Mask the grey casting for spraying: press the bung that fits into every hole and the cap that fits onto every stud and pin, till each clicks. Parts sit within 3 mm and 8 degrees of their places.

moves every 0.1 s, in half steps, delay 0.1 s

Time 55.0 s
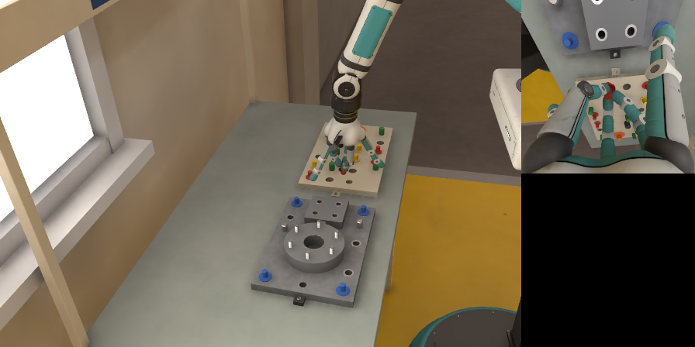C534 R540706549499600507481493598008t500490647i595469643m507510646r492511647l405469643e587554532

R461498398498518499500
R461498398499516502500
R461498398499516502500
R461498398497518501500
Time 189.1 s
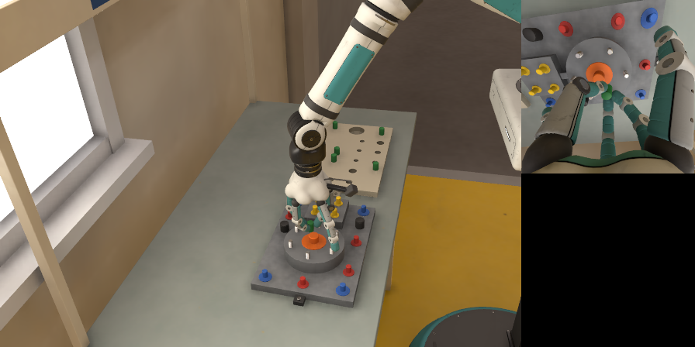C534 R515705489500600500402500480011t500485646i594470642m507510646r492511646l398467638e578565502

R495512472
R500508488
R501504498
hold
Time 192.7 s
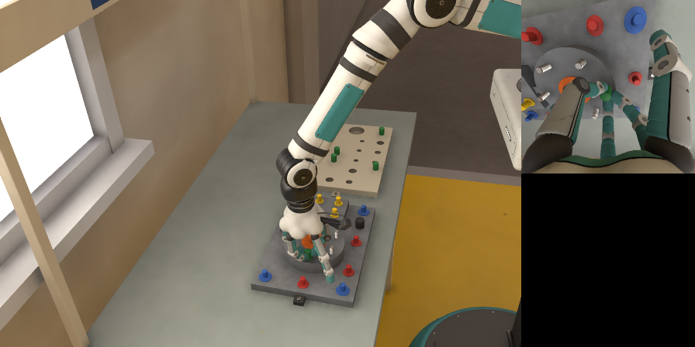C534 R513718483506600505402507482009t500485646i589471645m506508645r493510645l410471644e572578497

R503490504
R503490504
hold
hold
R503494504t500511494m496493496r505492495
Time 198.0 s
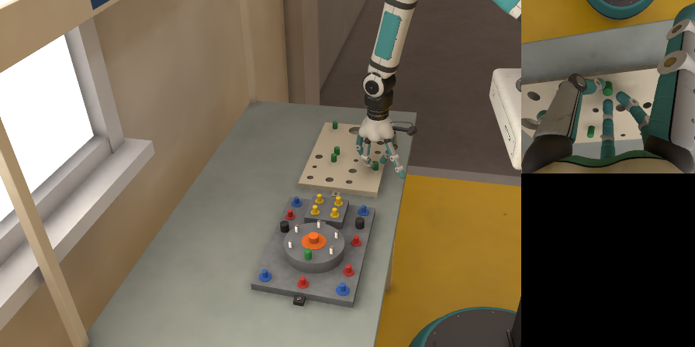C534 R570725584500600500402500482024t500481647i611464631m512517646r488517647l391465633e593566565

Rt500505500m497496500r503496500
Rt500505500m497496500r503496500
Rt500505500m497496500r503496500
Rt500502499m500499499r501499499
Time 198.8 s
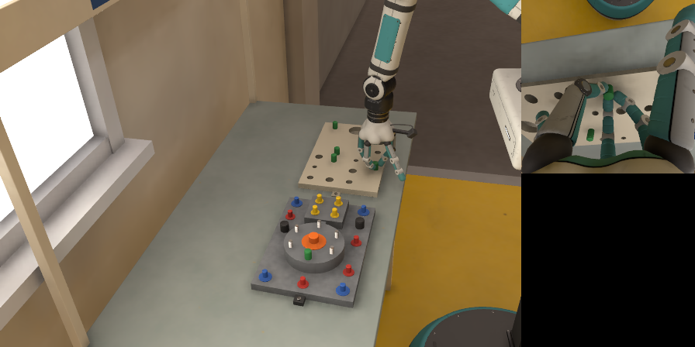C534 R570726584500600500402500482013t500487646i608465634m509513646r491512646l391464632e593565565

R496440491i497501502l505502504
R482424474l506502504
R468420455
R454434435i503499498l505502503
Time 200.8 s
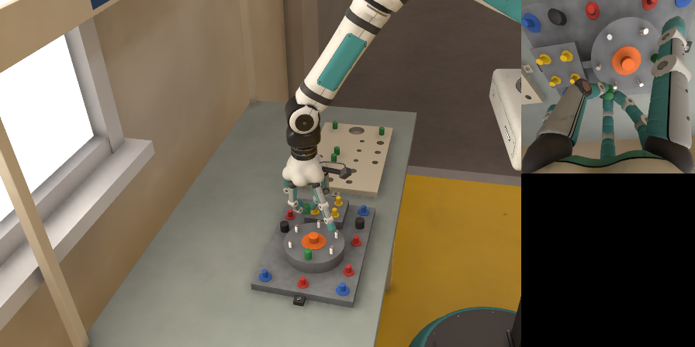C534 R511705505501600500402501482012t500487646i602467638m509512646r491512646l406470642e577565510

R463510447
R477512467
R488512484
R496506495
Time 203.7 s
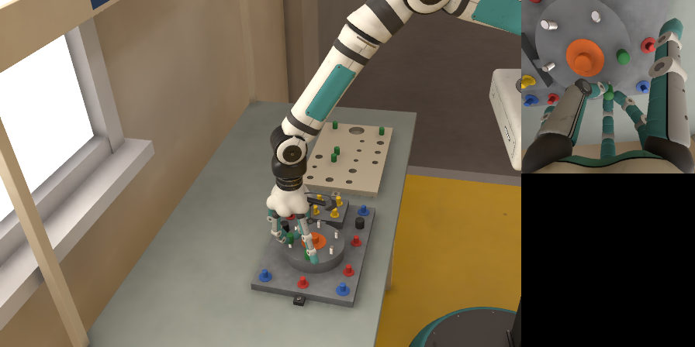C534 R504714494497600500402497482013t500487647i601468639m509513647r491512646l401468640e572574505

R503512502t500515491i502499499m492488492r509489492l504502503
R503512502i500499500l506502504
R502512501i499500500m492489493r508490493l506502503
R502512501l504501502
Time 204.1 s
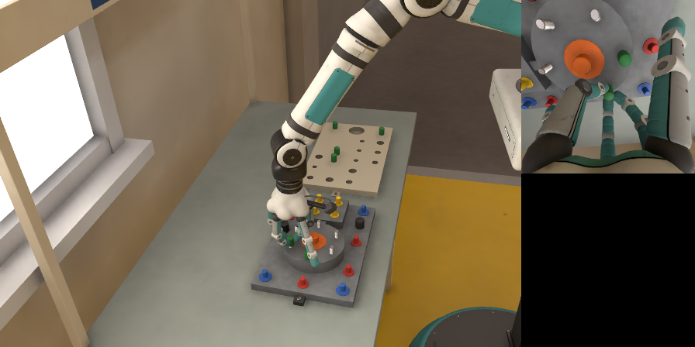C534 R504717495497600500402497482011t500488646i602467639m509512646r492511646l405469642e571577505

R503512502t500515491i499501501l503501502
R503514502t500516490i495502503m492488492r509489492l503501501
R503516502t500518489m490486491r510487491l503501501
Rt500520487i498501501m490485489r511486489
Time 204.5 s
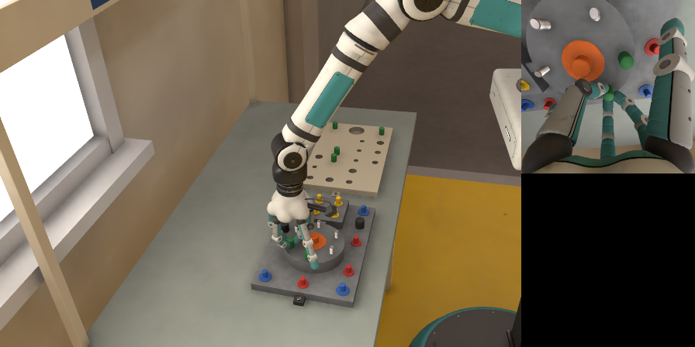C534 R504718495496600500402496482011t500488646i598468641m508512646r492511645l409471645e571578505

R502510501i498501501
R503502499i497501501
R503496499m489486490
R502492501i496501502r511486490
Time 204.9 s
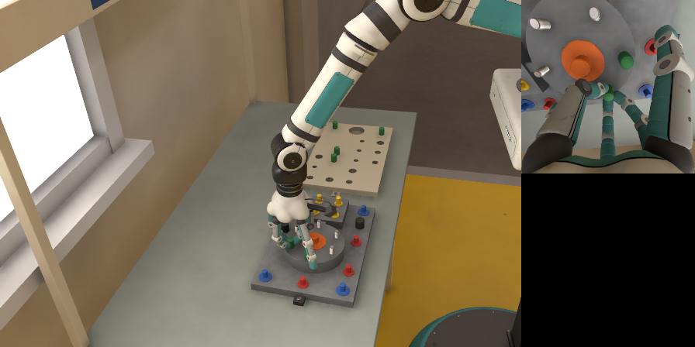C534 R504718495497600500402497482011t500488646i593470643m509511645r492511645l411471645e571577505

R502490501i496501502
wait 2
R502496501t500516490m492489492r509489492
R502498501t500505497i501500500m497496498r503496498
Rt500499500m500501500r500501500
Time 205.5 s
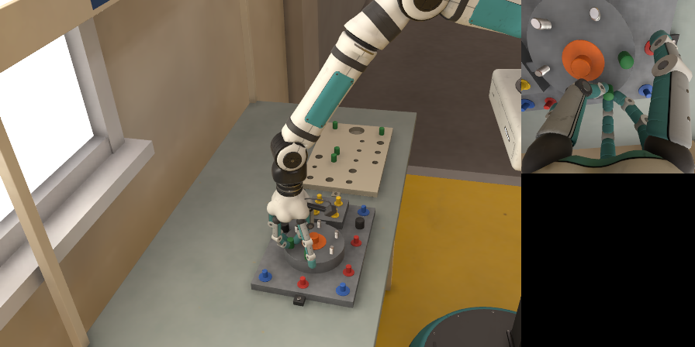C534 R504718495497600500402497482012t500487646i590471645m509512646r491511646l411471645e571577505

R502494501r500501500
R503486502m501501500r500501500
R505474503t500500499r500501499
R508460514t500498499m502502500r498502499
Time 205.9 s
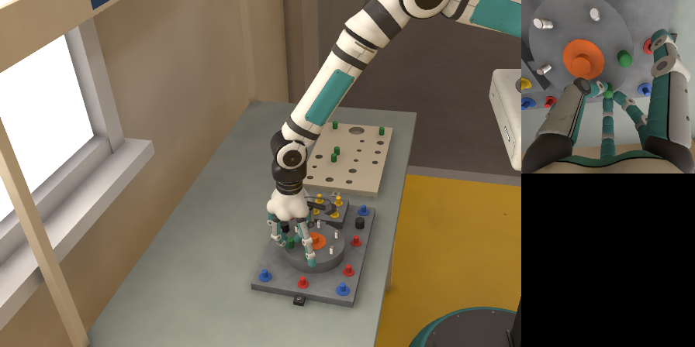C534 R504715495497600500402497482015t500485647i591471645m509513646r491513646l411471645e572575505

R512452532t500492500i507497496m504505500r496505500l492497496
R524464564t500490500i514495491m506508500r494508500l487496493
R534484590501500498500t500492500i516495489l487496492
R539496602i514495489m503504500r497504500l487496491
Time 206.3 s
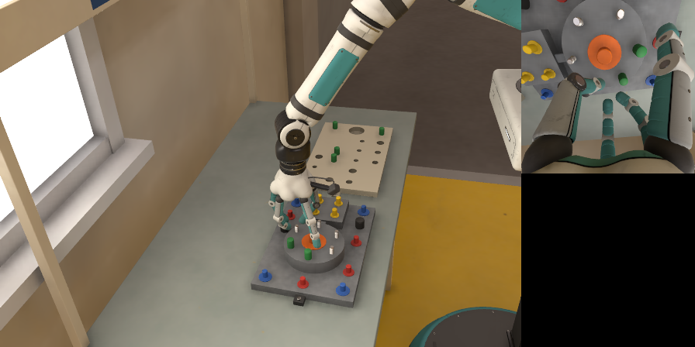C534 R508708507497600500402497482031t500476646i602467638m514520646r486519646l400468639e575567512

R538498604i510497492r499502501l489496491
R539498602i506498495l491497493
R539496602501500498500i504499497l494498495
R539498602
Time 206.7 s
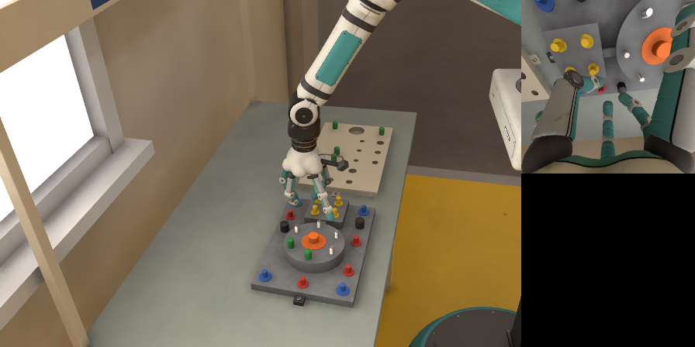C534 R516708529497600500402497482035t500475646i612464630m515521646r485521647l388464630e578563524

R536498603
R539498602501500498500
R539498602
R539500602
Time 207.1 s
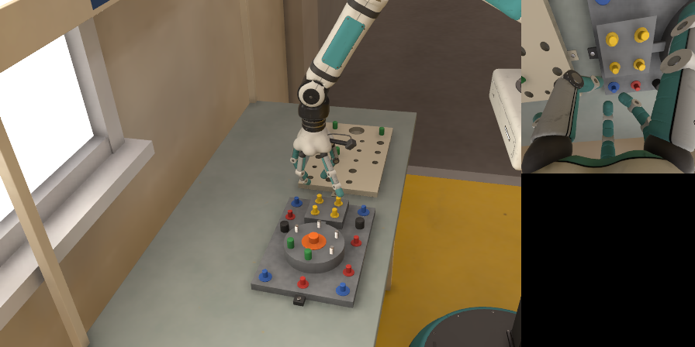C534 R524708552498600500402498482035t500475646i613463629m515521646r485521647l387463629e582561536

R539498602
R538498604501500498500
R536498603
R537500601
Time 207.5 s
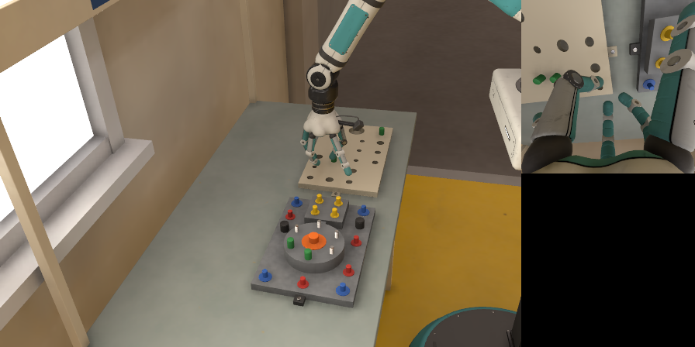C534 R532708574499600500402499482035t500475646i613463629m515521646r485521647l387463629e586562549

R538500599
R536506596501500498500
R533516585
R522534558
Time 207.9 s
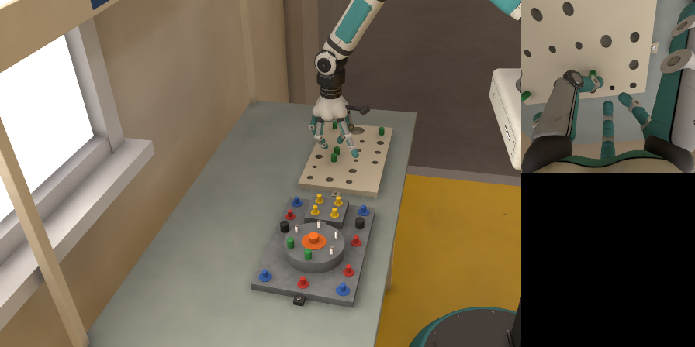C534 R540710595500600499402500482035t500475646i613463629m515521646r485521647l387463629e590566560

R511546529
R506540510
R503526502
R503512499
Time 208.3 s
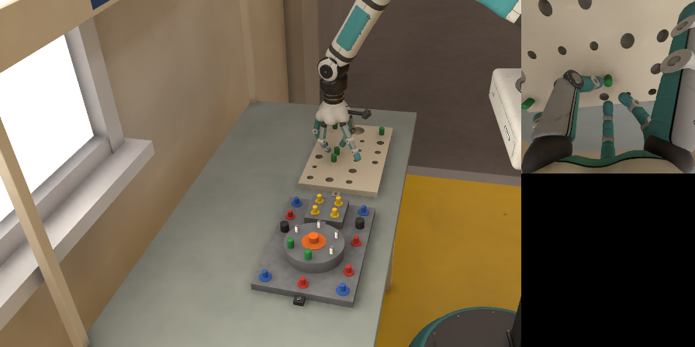C534 R541719599500600500402500482035t500475646i613463629m515521646r485521647l387463629e588572564

hold
hold
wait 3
R502498497
hold
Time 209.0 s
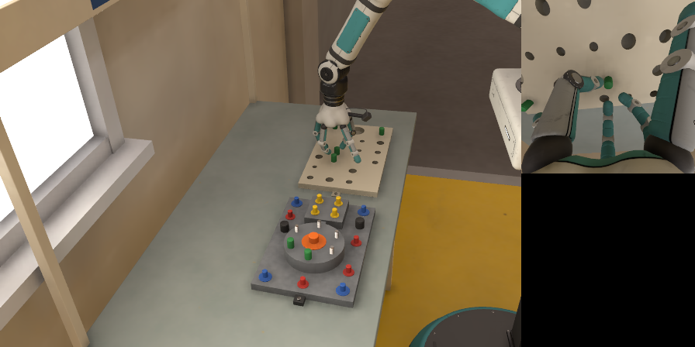C534 R541719599500600500402500482035t500475646i613463629m515521646r485521647l387463629e588572564

hold
hold
R501512498t500502501m499498501r502497500
R501526498t500504501m498497501r503496500
R501530498t500504500m497496500r503496500
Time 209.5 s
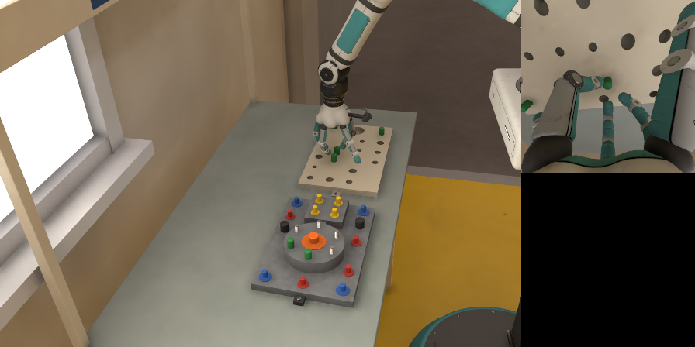C534 R541721599500600500402500482033t500476647i613463629m515521647r486520647l387463629e587575565

R502526501t500506500m496495500r503496500
R503516499t500506500m496495500r503496500
R503510499t500505500m497496500r503496500
Rt500506500m496495500r503495500
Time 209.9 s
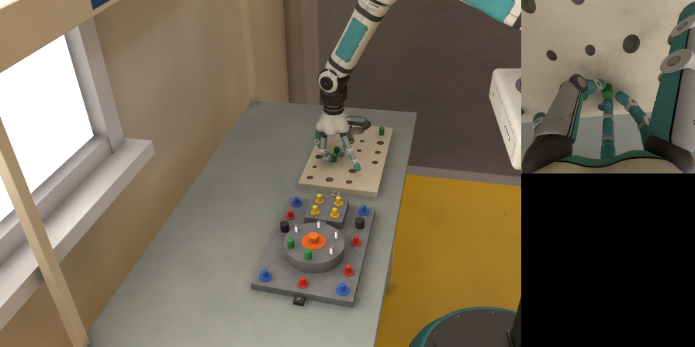C534 R541726599500600500402500482021t500483647i613463629m511515647r489515647l387463629e585578566

Rt500506500m496495500r504495500
Rt500506500m496495500r504495500
Rt500500499m496494499r501499499
Rt500505497m498496497r503496497
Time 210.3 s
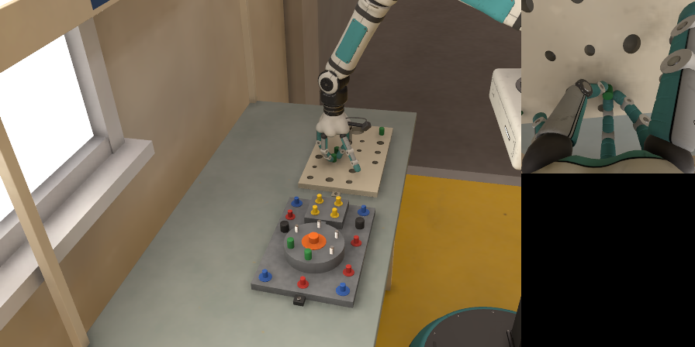C534 R541726599500600500402500482013t500486648i613463629m508512648r491512649l387463629e585578566

R501494498t500508495i496501503m496495495r504494495l504501503
R501486498t500507496i494502505m498498497r503496497l506502505
R502462497t500506497l506502505
R501440489i494502505l506502505
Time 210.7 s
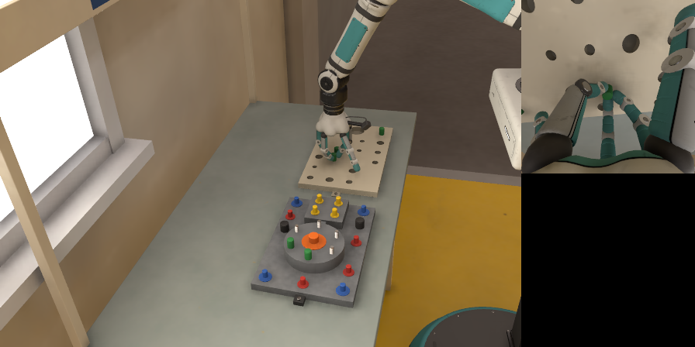C534 R541724598500600500402500482011t500487647i608465633m508511647r491512647l391465633e586575565

R498424467i494502505l506502505
R495420440i494502505r502495498l506502504
R491434417
R490454403t500506497m497496497r503495497l503501502
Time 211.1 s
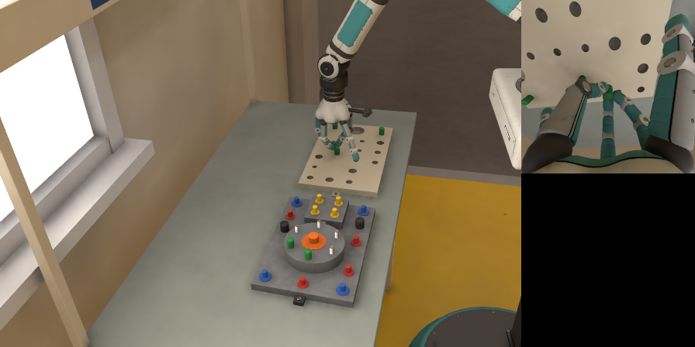C534 R540709589499600500402500482012t500487647i602467638m508511647r491512647l398467638e590561555

R488476395i499500500r504494497l504501502
R488488390t500507497l505502503
R489496388i499500501m497496498l505502503
R490498391i496501503
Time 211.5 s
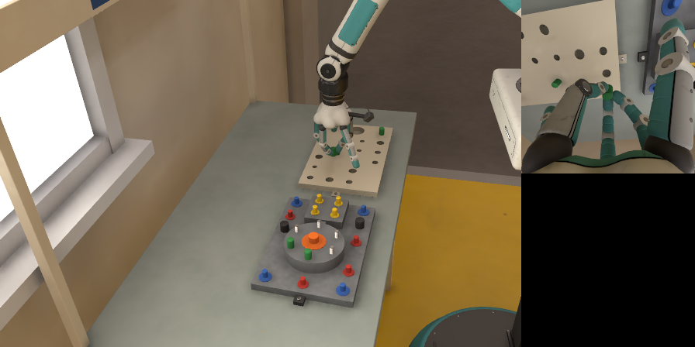C534 R537704566500600501402500482011t500487647i600467639m508511646r491512647l403468641e588556542

R490498391l503501502
R490498391i500501500
R488498390
R488498390i501500499
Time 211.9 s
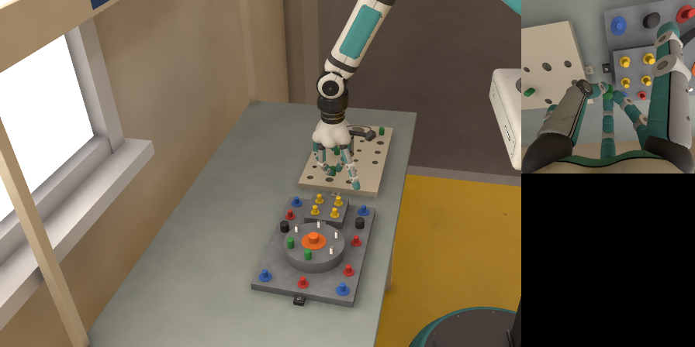C534 R534704542500600501402500482011t500487647i598468641m508511647r492512647l406470643e586554529

R488498390
R489498393i498500501
R489500393i497500501
R489500393
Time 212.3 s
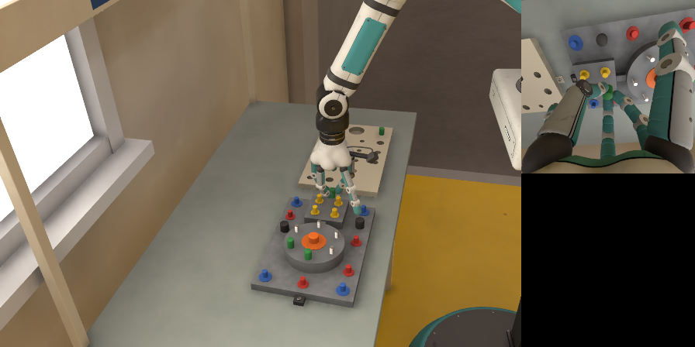C534 R531704517500600501402500482011t500487647i598468641m508511647r492512647l407470643e585555516

R490502396i497501501
R491504401i497501501
R492506415
R493508434
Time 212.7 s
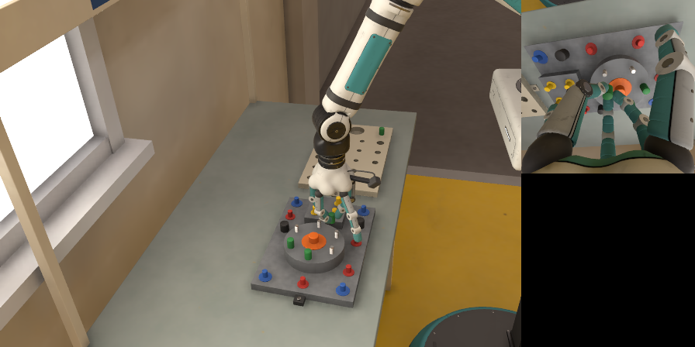C534 R528705495500600501402500482011t500487647i594469642m508511647r492512647l407470643e584557504

R497514460
R500514479
R501506494
R501500498
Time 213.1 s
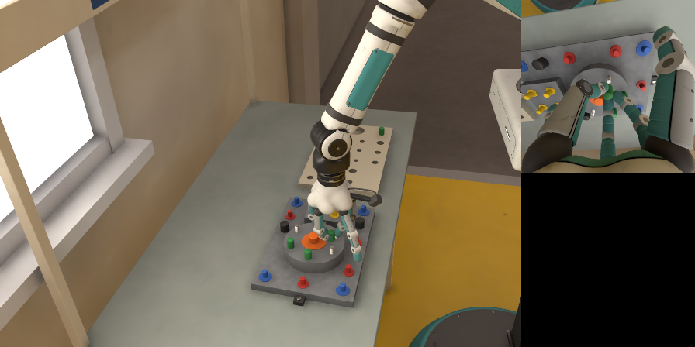C534 R527708487500600501402500482011t500487647i593470643m508511647r492512647l407470643e582560500

hold
hold
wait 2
R503498504
hold
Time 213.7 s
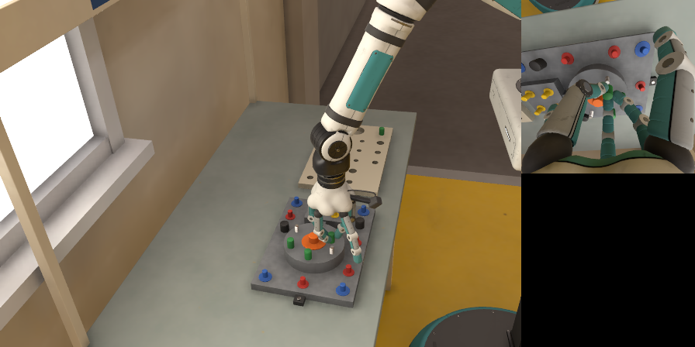C534 R527708486500600500402500482011t500487647i593470643m508511647r492512647l407470643e582560500

R503498504
hold
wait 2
R502506501501500498500
R502514501504500497500
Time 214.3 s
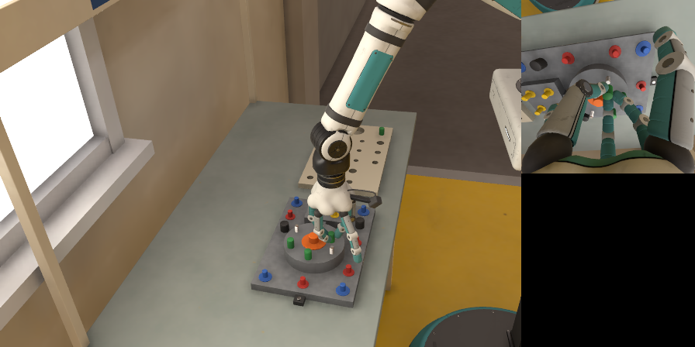C534 R527708487500600500402500482011t500487647i593470643m508511647r492512647l407470643e582561500

R502516501
R504514500
R503512502
R502508501
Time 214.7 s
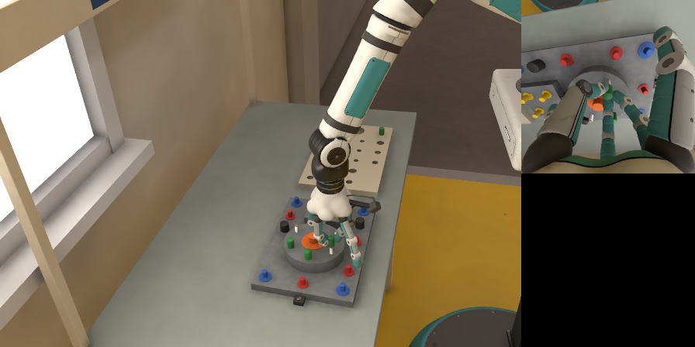C534 R527712487501600502402502482011t500487647i593470643m508511647r492512647l407470643e580564499

R502506501
R502504501
hold
hold
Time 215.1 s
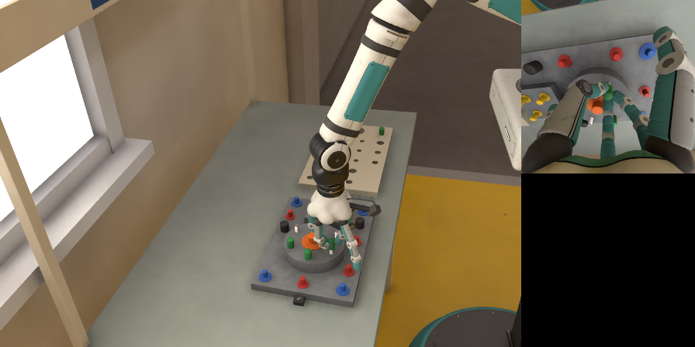C534 R527714487501600502402501482011t500487647i593470643m508511647r491512648l407470643e579565499

hold
R503504502t500512493i502499499m494493495r506489493l498499499
R503510502t500519488m490487491r510484489
R502514501t500522485i500500501m488485488r512482486l501500500
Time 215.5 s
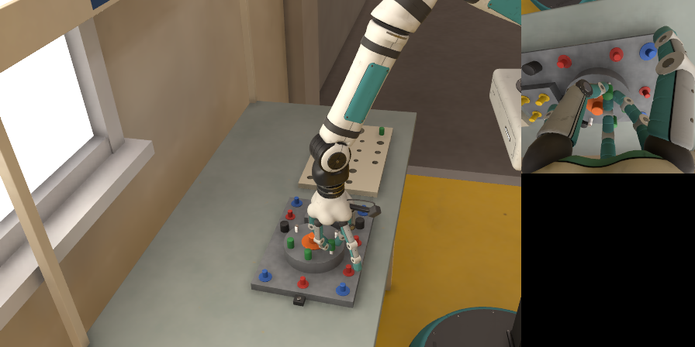C534 R527715487501600502402501482011t500488647i594469642m508511647r491511647l405469642e579565499

R502512501i497501502l503501502
R502512501l504501502
R502514501i496502502r513483487l504501502
R502514501
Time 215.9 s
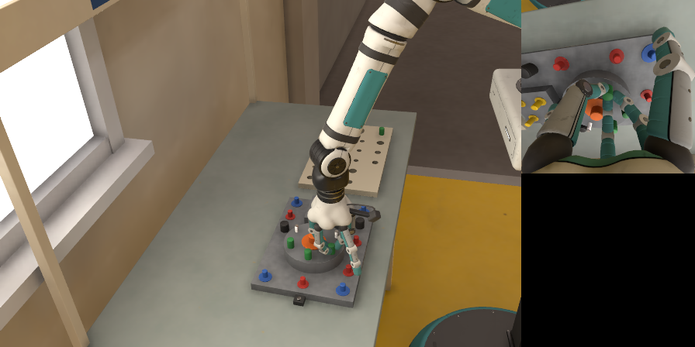C534 R527718487501600502402501482010t500488647i591470644m507510646r491511647l409470644e577568499

R503514502
R501514503
Rm489484489r513484488
R503506502
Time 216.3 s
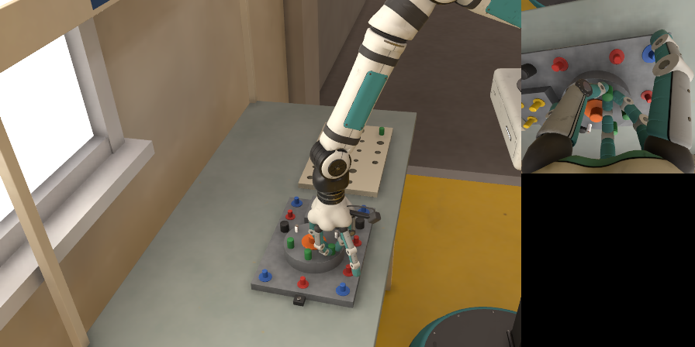C534 R527718487501600502402501482009t500487647i590471645m507510646r491510646l410471645e577568499

R503500502
R502496501
R502492501
R503492502
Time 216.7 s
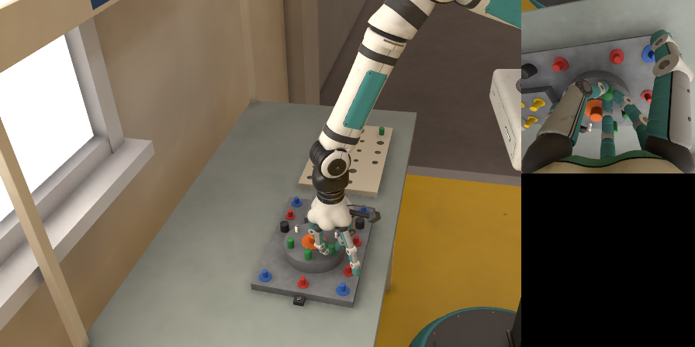C534 R527718487501600502402502482010t500487647i590471645m508510647r491511647l410471645e577567499

hold
Ri499500500m488484487r513484487
hold
Rt500517490m491488491r510487491
R501496503t500506497i501500500m497496497r504496497
R501498503t500499500m501500500r500501500
Rm500501500
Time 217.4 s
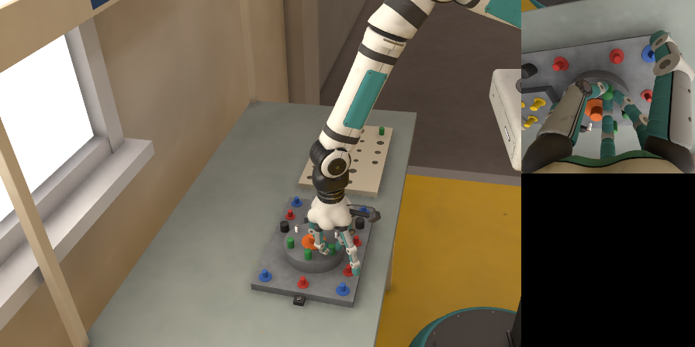C534 R527718487501600502402501482012t500486648i590471645m509511647r491511647l410471645e577567499

R502494501t500500499m500501500r499501500
R503486502t500500499m500501500
R503474504t500498499m501502499r498502499
R505460516t500494499i507497496m504505499r497505499l492498496
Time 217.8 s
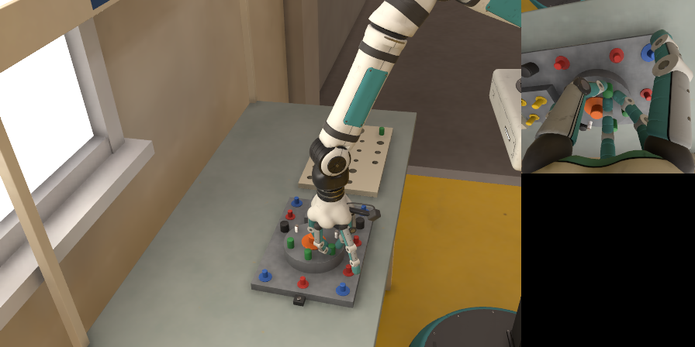C534 R527715487501600502402501482016t500484647i590471645m509512647r490513647l410471645e579565499

R508452534500502500500t500491499i513496492m506508499r495507499l485495491
R511464566t500492500i518494489m505508500r496507500l485495490
R513484595i515495490l487496491
R517496608i510497492l490497492
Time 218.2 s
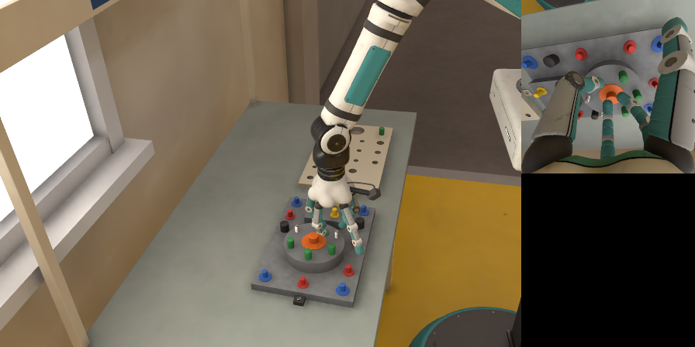C534 R529708500501600502402501483033t500475646i607465634m514520646r485520646l395466636e582559507

R519498609500502500500i505498495l493498494
R517498608i503499497l496499496
R518498607
R518498607500502500500
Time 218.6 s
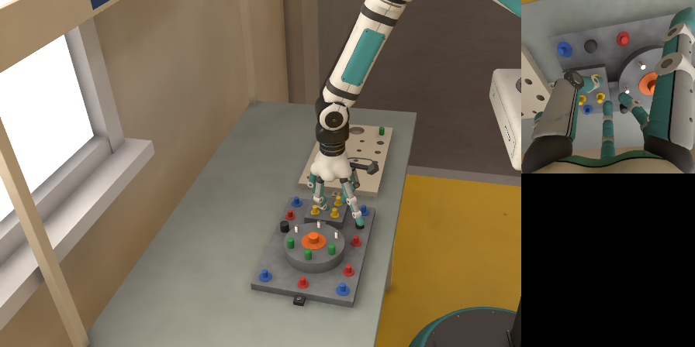C534 R532708524501600501401501483035t500475647i609465633m515521646r485520646l388464630e583557521

R517498608
R516498610i504499496
R517498608l499500500
R517498608502502501500
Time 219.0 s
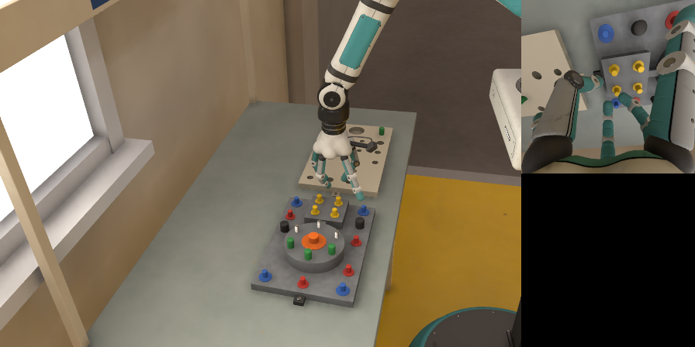C534 R536708547501600500401501484035t500475647i611464631m515521646r485520646l387464629e585557534

R517498608
R518498607500502500500
R517500606
R516500607
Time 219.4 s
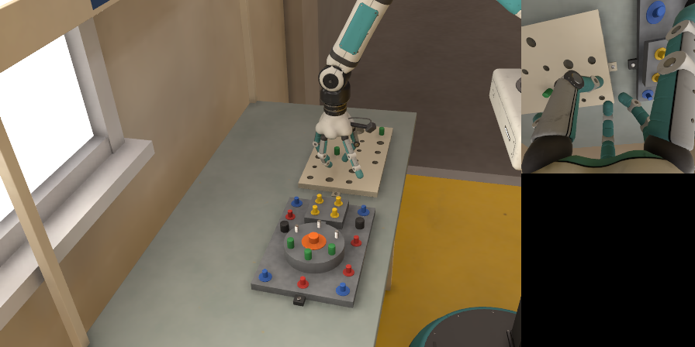C534 R539708571500600500401500485035t500475647i611464631m515521646r485520646l387464629e588559547

R516498607
R518498607502502501500
R517498606
R515506600500502500500
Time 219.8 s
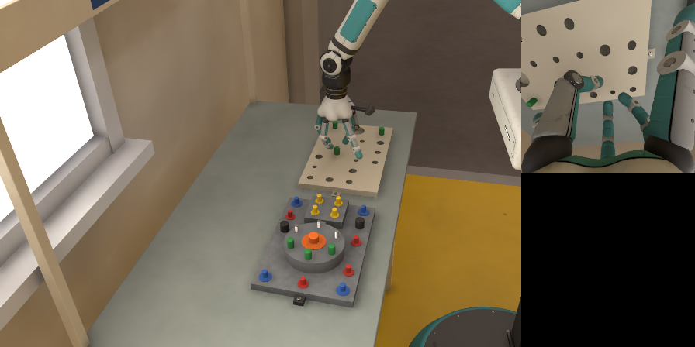C534 R542708594500600500401500486035t500475647i611464631m515521646r485520646l387464629e591563559

R515516588500502500500
R511534561
R507546532
R503542511
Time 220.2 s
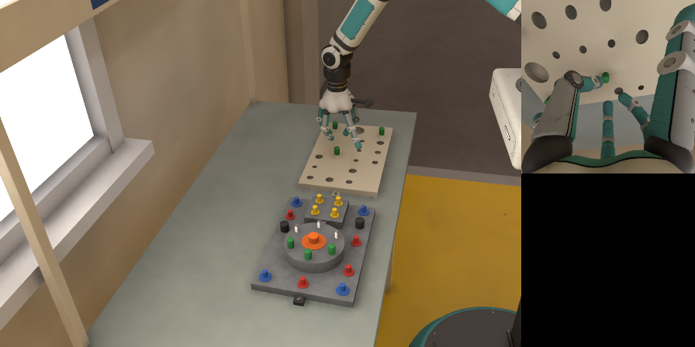C534 R544715608500600499401500487035t500475647i611464631m515521646r485520646l387464629e592571568

R501526503
R501510498
hold
hold
